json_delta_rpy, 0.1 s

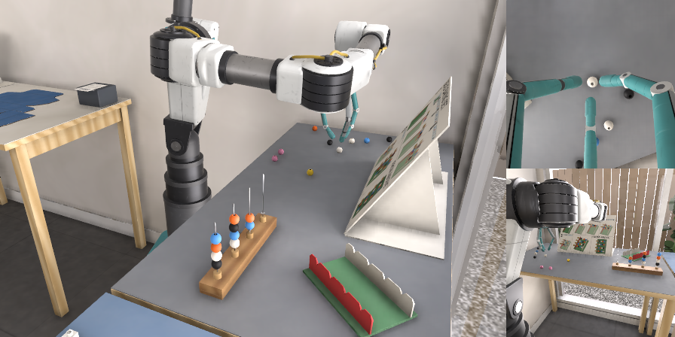R 493 21 857, 0 0 -100, -25 97 0, 27, tips 0 -20 199, 17 10 199, -17 10 199. Base. Camera 421 -1143 1283, -15 89 -43, 99 16 0

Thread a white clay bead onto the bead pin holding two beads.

{"arm": {"position": {"x": 0.2, "y": 0.7, "z": -1.3}}}
